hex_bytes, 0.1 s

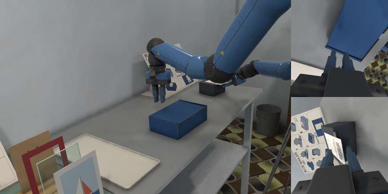R 421 453 1456, -56 50 66, 33 86 -38, 36. L 32 384 1052, 0 100 0, 89 0 -45, 20. Base. Camera 535, -3 33 94, 100 8 0

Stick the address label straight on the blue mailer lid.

8008008008008008009EB800800800800800800CA4800800800
